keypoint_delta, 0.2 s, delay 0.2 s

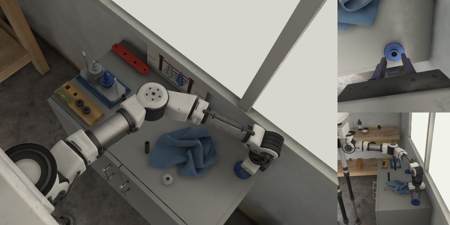R 351 1028 299, 1 100 0, 66 0 75, 40. Base. Camera 1081, 7 90 44, 100 -7 0

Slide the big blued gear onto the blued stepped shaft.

R500509500500500500500500500 B500500500
